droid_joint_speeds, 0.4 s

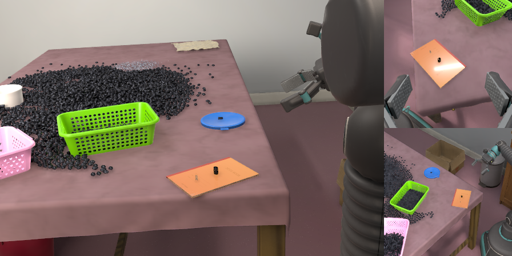R joints 68 -17 106 60 99 82, 344 -170 174, 74 45 -50, 55 -83 7, 96. Torso joints 109. Camera -177 614 465, 67 -66 -35, -72 -69 -6

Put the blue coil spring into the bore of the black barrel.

[-0.71, 0.03, -0.18, -0.60, -0.24, 0.28, 0.00, 0.000]
